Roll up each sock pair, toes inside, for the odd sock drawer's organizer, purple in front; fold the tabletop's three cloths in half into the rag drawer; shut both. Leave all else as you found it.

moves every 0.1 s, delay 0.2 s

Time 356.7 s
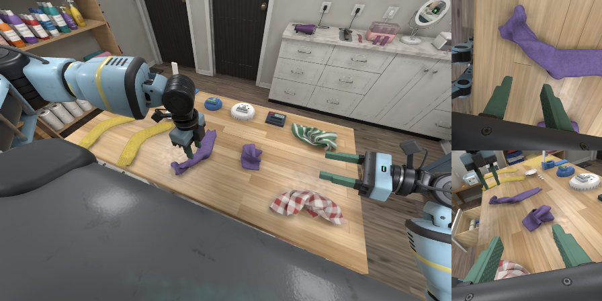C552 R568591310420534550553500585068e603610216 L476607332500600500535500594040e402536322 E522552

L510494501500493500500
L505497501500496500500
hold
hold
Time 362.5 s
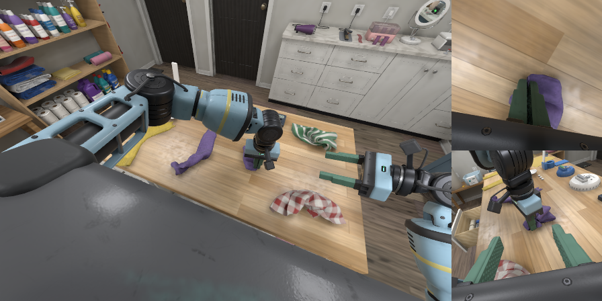C552 R568591310420534550553500585068e603610216 L531633332500600500402500517003e458552328 E522552

L500502498500500500500
L500502499
hold
hold
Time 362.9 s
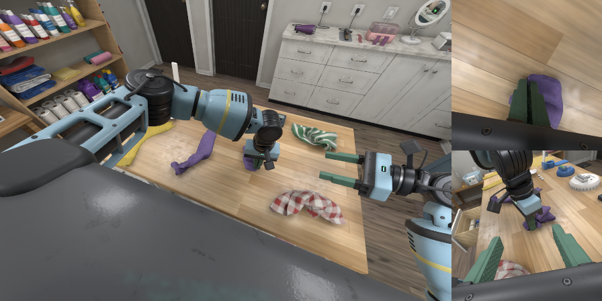C552 R568591310420534550553500585068e603610216 L531633332500600500401500517003e458552328 E522552

L499499499
L498495500
L497488501
L496483501
L496481501
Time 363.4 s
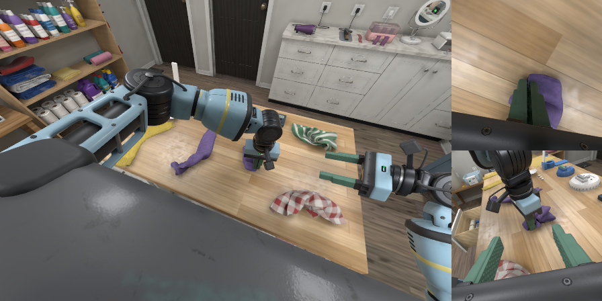C552 R568591310420534550553500585068e603610216 L530633332500600500402500517003e457552328 E522552

L496482501
L497486501e496489502
L499491500
hold
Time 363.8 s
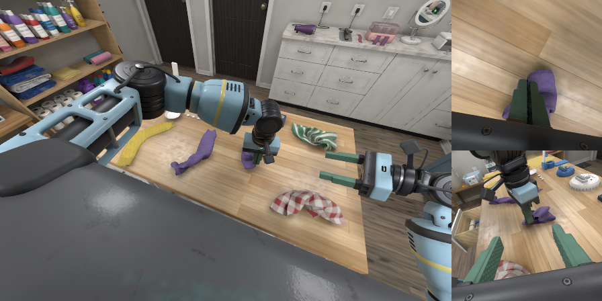C552 R568591310420534550553500585068e603610216 L528624333500600500401500517003e454546329 E522552

L500499501
hold
hold
L500495500499502500500
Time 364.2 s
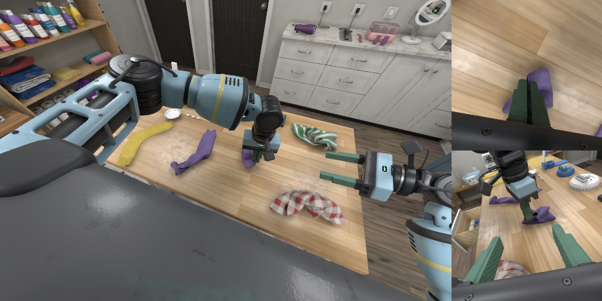C552 R568590310420534550553500585068e603610216 L528622333500600500402500517003e454545329 E522552

L499489501499504500500
L499480502498507501500
L498474503496510502500
L498469503496511502500
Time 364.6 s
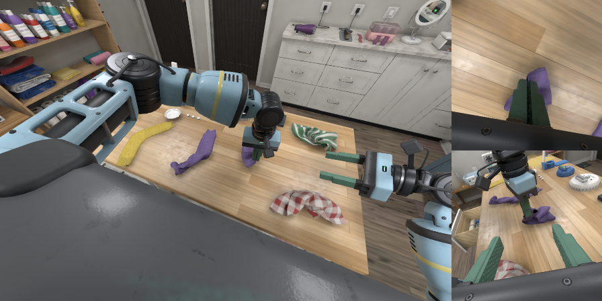C552 R568590310420534550553500585068e603610216 L528617333499600498403500523003e453543329 E522552

L499467503496512502500
L498467503495513502500e502483498
L498467504495513502500
L499468504496513502500
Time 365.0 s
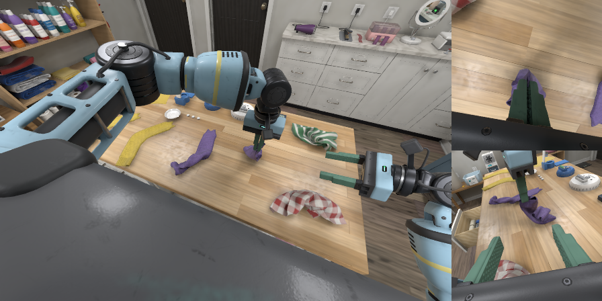C552 R568590310420534550553500585068e603610216 L527604335496600492409499540003e453537329 E522552

L499472503497513502500
L500475503497514503500
L502478503498515503500
L502481502498515503500
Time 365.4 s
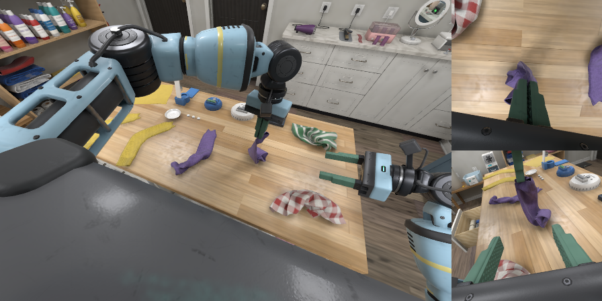C552 R568591310420534550553500585068e603610216 L527591337491599488419499558003e456532328 E522552

L502482502498515503500
L502482503498516503500
L502482503499516503500
L502482503499515503500
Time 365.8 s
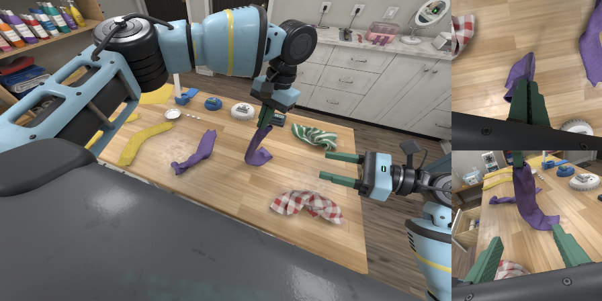C552 R568591310420534550553500585068e603610216 L528583338484598488434499576003e461529327 E522552

L502481503498515503500e513489494
L502481504498516503500e512487493
L502482504499516503500e512485492
L502481503499516503500e512481490
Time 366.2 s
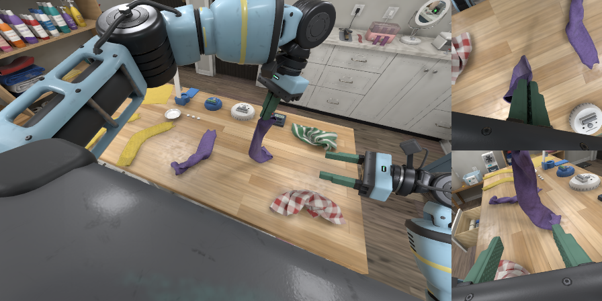C552 R568591310420534550553500585068e603610216 L528576339478597489451498587003e465526325 E522552

L503481503498515502500e512483490
L503483503498515502500e512485490
L502484504499515503500e512484489
L502487505500516503500e511485489
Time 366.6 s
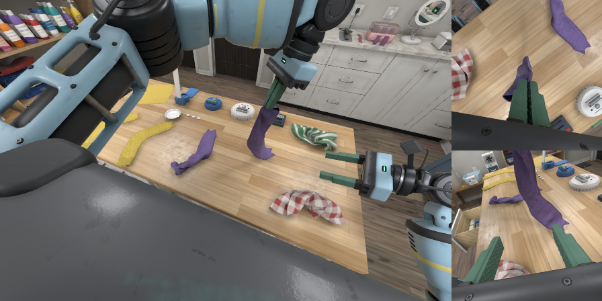C552 R568590310420534550553500585068e603610216 L529567341473596493473499596003e470519321 E522552

L503490505500516502500e509491492
L503492506501516502500e507495494
L503497506501516502500e505498496
L503497506501516502500
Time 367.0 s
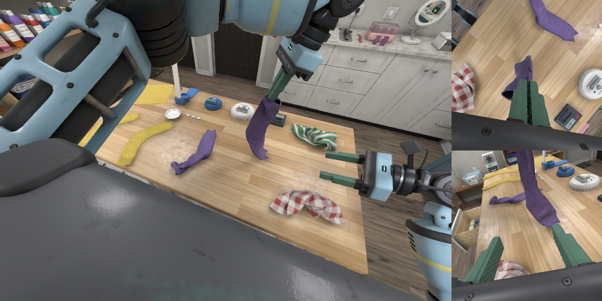C552 R568591310420534550553500585068e603610216 L531562343468595501500499600002e476513316 E522552

L503497506501515502500
L503496506501515502500
L503496506501516502500
L503496506501516501500
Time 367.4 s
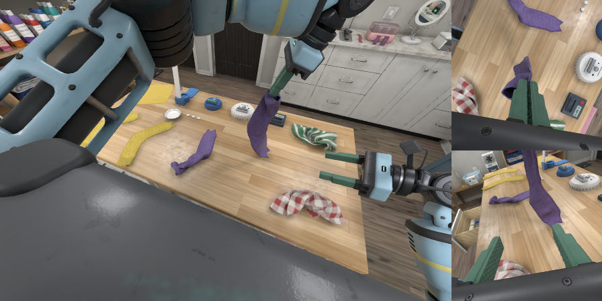C552 R568591310420534550553500585068e603610216 L532561345466594508520498598002e477512315 E522552

L504496506501516501500
L503496507501516502500
L504496506501516502500
L504496506501515502500e501494497
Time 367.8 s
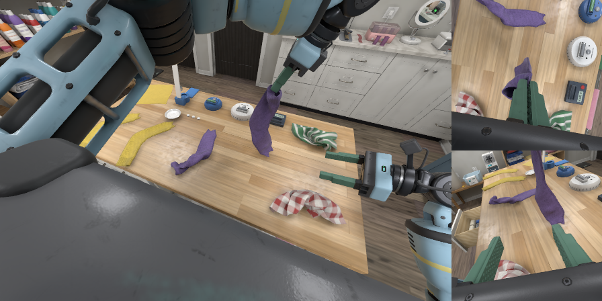C552 R568591310420534550553500585068e603610216 L533559348467593519546498589003e478511314 E522552

L503496506501515502500
L503496506500516502500
L504496506500516501500
L504496506501515501500
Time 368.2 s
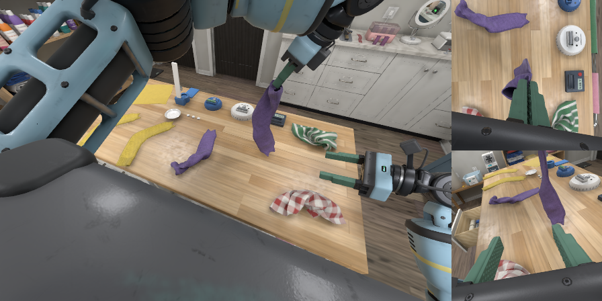C552 R568591310420534550553500585068e603610216 L535557351470592527566499576003e477509314 E522552

L504496506501514501500
L503497504501511501500
L502499502501507501500
L501500501
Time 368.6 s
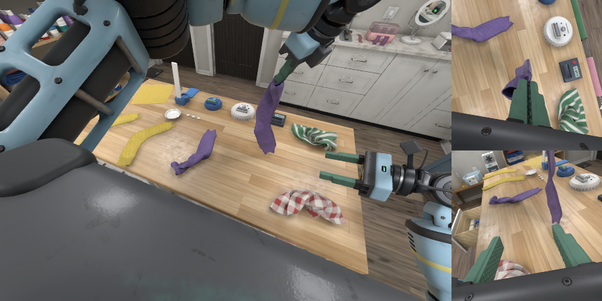C552 R568591310420534550553500585068e603610216 L537555353475591533579500561003e476509314 E522552

hold
hold
hold
hold
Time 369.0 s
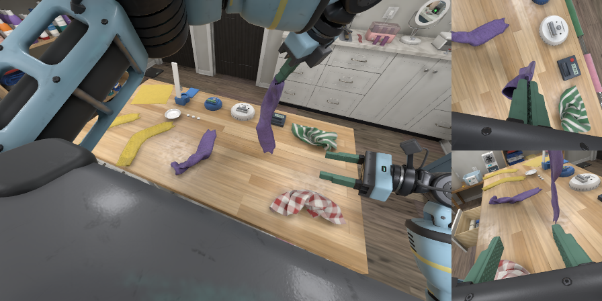C552 R568591310420534550553500585068e603610216 L537555354475590535581500559003e476508314 E522552

hold
hold
L501500501500502500500
L501500503500505500500
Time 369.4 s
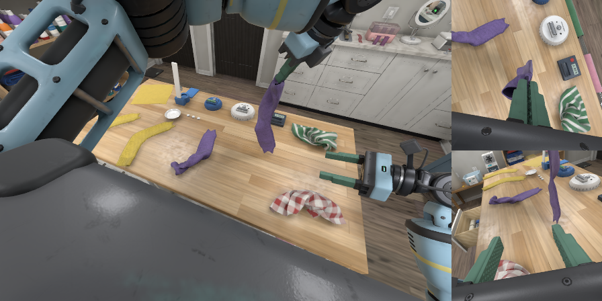C552 R568591310420534550553500585068e603610216 L537555354475590535581500559003e476509314 E522552

L502501506500508500500
L504502508500511500500
L505502509500512500500
L504501510500513500500
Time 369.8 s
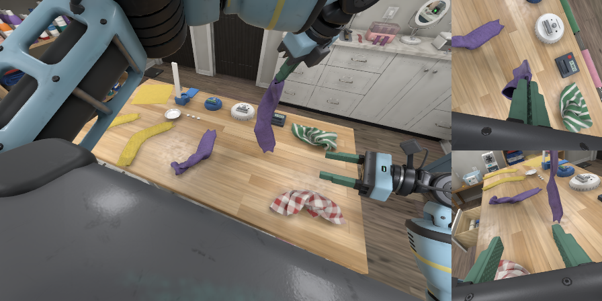C552 R568591310420534550553500585068e603610216 L538556355478591537586500551003e475509315 E522552

L505501510500514500500e496499502
L505502510500514500500e497499502
L505501510500513500500
L504501509500513500500
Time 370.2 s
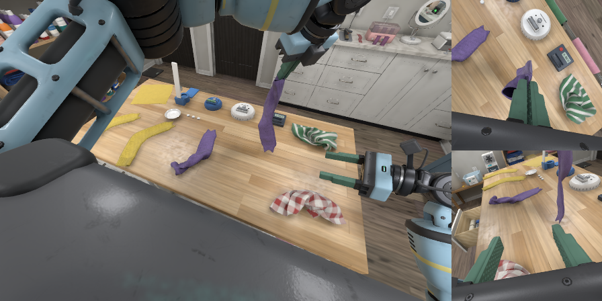C552 R568590310420534550553500585068e603610216 L540556359486591540594500533003e473509316 E522552

L503503508500512499500
L500506506500510500500
L496509503500507500500
L492511499500504500500
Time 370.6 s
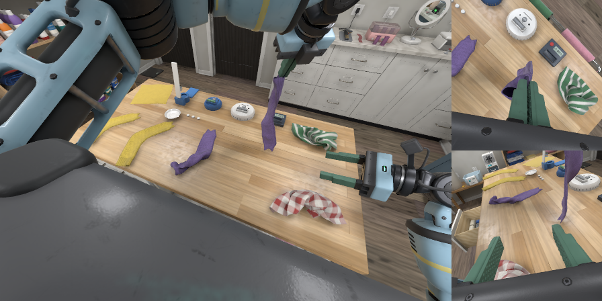C552 R568590310420534550553500585068e603610216 L541558363494591542599500514003e470510318 E522552

L488513497
L486514496
L486515495499498500500
L485515495498497500500
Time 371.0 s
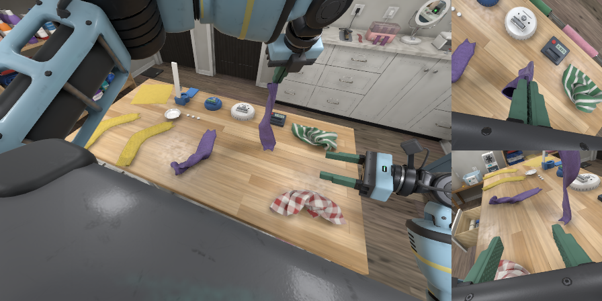C552 R568590310420534550553500585068e603610216 L537562363496591542599500510003e465511320 E522552

L485515495497497500500e486501504
L484516494497497499500
L484516493496496499500
L484518494496495499500
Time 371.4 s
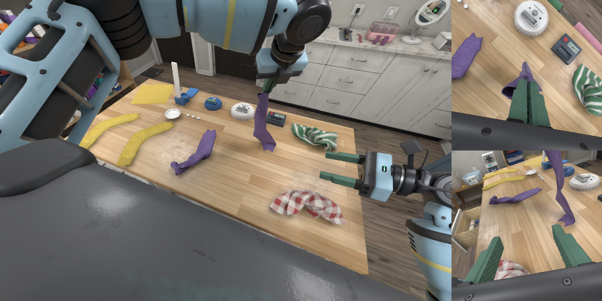C552 R568590310420534550553500585068e603610216 L530570360494592539599500515003e457513323 E522552

L484516494495494499500
L484517493494493499500
L483517493494493498500
L483518493495493498500
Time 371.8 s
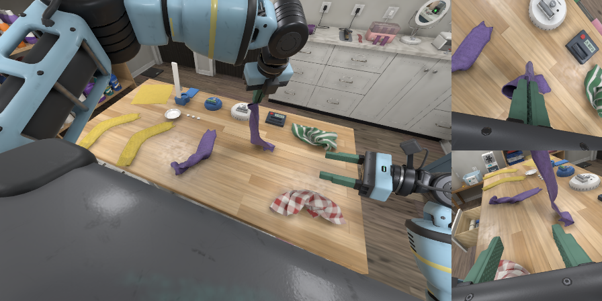C552 R568591310420534550553500585068e603610216 L523577357493595531597499524003e451516325 E522552

L483517493495492498500
L484518492494491497500e484506503
L484517492494491496500
L484516491495490496500
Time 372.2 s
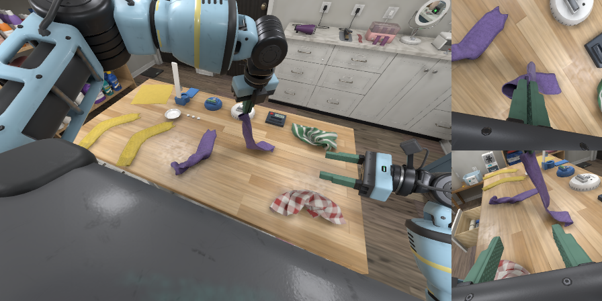C552 R568590310420534550553500585068e603610216 L515585354493597523593498536003e444520327 E522552

L484517490495489495500
L485517491495489495500
L485517491495489495500
L486516490497489495500
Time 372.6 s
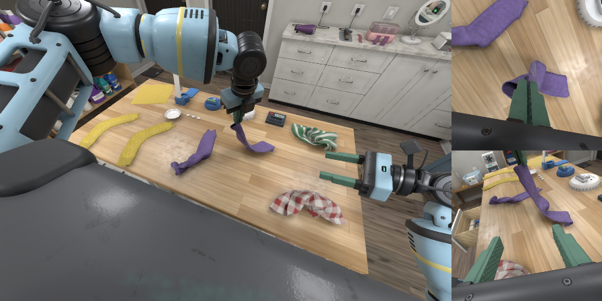C552 R568591310420534550553500585068e603610216 L509593350497599515586495550003e435524328 E522552

L488516488499490494500
L489517487500491494500
L490516486500491494500
L491516486501491495500e484504498
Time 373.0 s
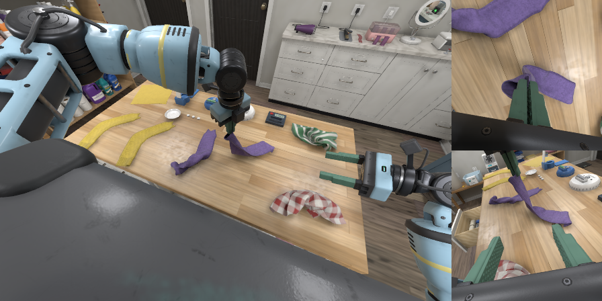C552 R568591310420534550553500585068e603610216 L503600345504599512577489563003e426528328 E522552

L491516486502492495500
L491516487502492495500
L491517487503492494500
L491517487504493494500
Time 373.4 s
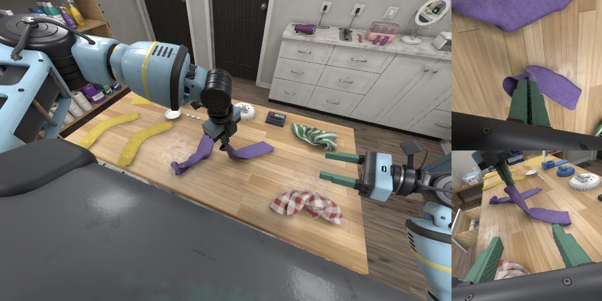C552 R568590310420534550553500585068e603610216 L499607339510598515567482572003e419531327 E522552

L491517487504495495500
L491516487504497495500
L491517487505497495500
L491517487505497496500
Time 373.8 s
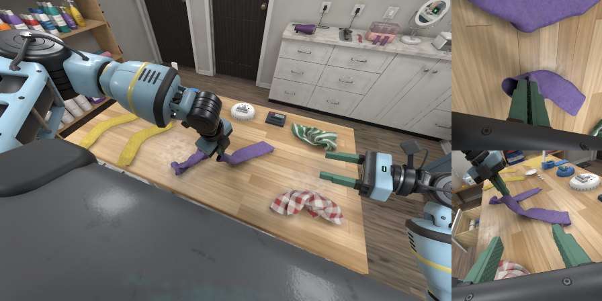C552 R568590310420534550553500585068e603610216 L495614333516596522560473576003e413536326 E522552

L491516487505497496500
L491516488505497496500
L492515488505498496500e492513497
L492513488505499496500e492511497
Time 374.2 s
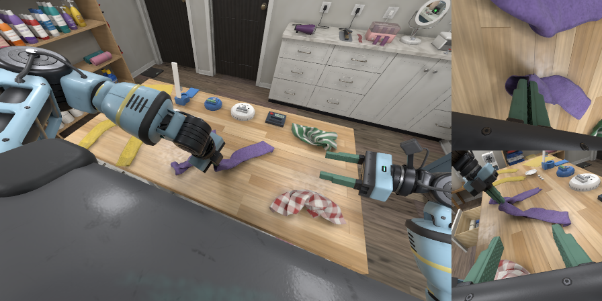C552 R568590310420534550553500585068e603610216 L491621327521593530554463576003e409542325 E522552

L492512488505500496500
L492513489504500497500
L492511489504500497500
L493510490504500497500
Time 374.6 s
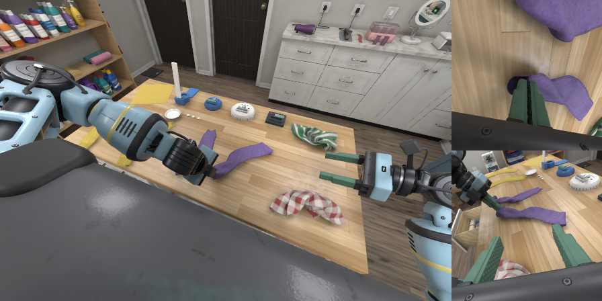C552 R568590310420534550553500585068e603610216 L488627322526589537551455573003e405547323 E522552

L495508492503500498500
L497506496502500498500
L498503498
hold
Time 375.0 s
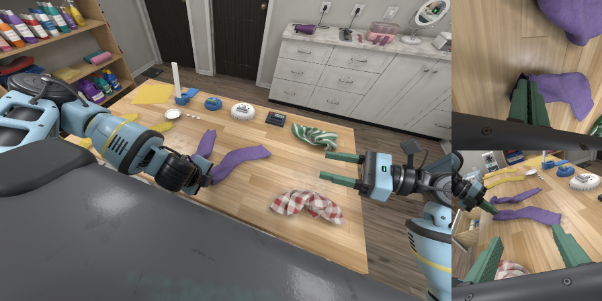C552 R568590310420534550553500585068e603610216 L485630319529587541550450571003e403552322 E522552

hold
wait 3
L503495503499500501500
L506490507498501503500
L509482512496502505500
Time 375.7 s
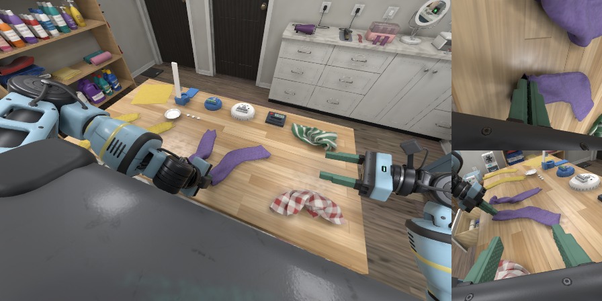C552 R568590310420534550553500585068e603610216 L485630318529587540550450571003e403552322 E522552

L512476517494502506500
L514471520492502506500e514468506
L515470520491503507500e516467506
L516468521492503507500
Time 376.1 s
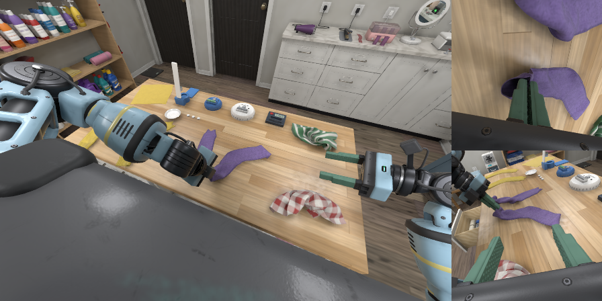C552 R568590310420534550553500585068e603610216 L489623323524590535554457573003e406545324 E522552

L516468520492503507500
L516468520494505508500
L516470519496507508500
L517471518498510509500
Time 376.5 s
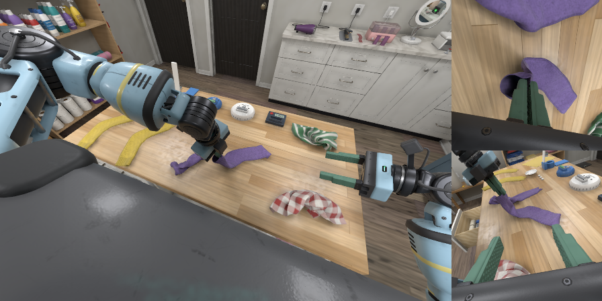C552 R568590310420534550553500585068e603610216 L495609332516596523561472574003e413532326 E522552

L518471517500513510500
L518471517502514510500e528480500
L517471518503514509500
L518471518503514509500
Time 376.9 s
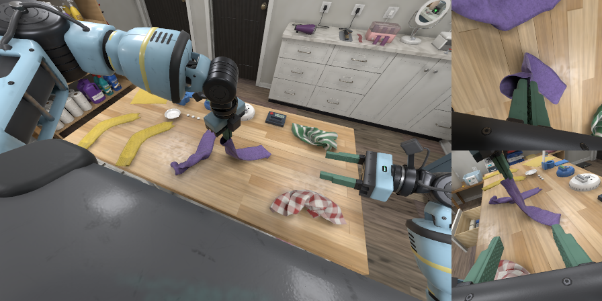C552 R568590310420534550553500585068e603610215 L504595341504598518576485563003e428522327 E522552

L518473517502514510500
L519471517504513508500
L520471516505512506500
L521471514505511505500
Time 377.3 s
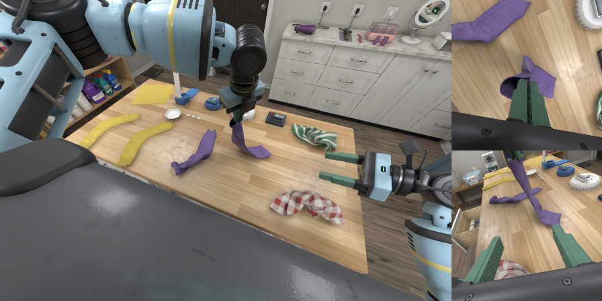C552 R568591310420534550553500585068e603610216 L511584349496598521588493547003e437518327 E522552

L523471513506510503500e525486493
L523472513506509502500e523486492
L523472512506509502500e522489492
L523470512507508502500e521490491
